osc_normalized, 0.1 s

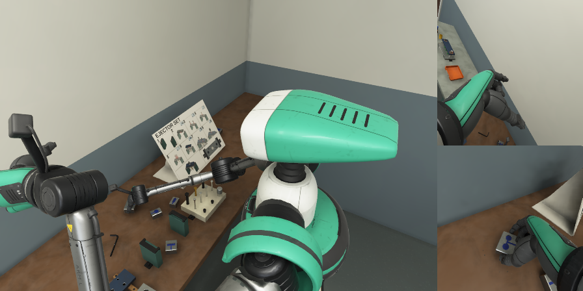R 644 -158 877, 41 10 -91, 28 -96 2, 38, tips 15 11 124, 15 84 126, 6 44 75, -10 40 66, -22 39 59. L 493 270 1479, 65 -73 -21, -71 -68 18, 72, tips 15 12 123, 16 -105 124, 6 -43 75, -10 -40 66, -21 -39 60. Base. Camera 29 540 1789, 24 -78 -57, -96 -29 0

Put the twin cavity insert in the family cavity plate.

[0.000, 0.000, 0.000, 0.000, 0.000, 0.000, 0.31, 0.000, 0.006, 0.000, -0.001, -0.006, 0.000, 0.000, 0.000, 0.000, 0.000, 0.000, 0.000, 0.000, 0.000, 0.000, 0.000, 0.000, 0.000, 0.000, 0.000, 0.000, -0.49, 0.000, 0.000, 0.000, 0.000, 0.000, 0.000, 0.000, 0.000, 0.000, 0.000, 0.000, 0.000, 0.000, 0.000, 0.000, 0.000, 0.000, 0.000]
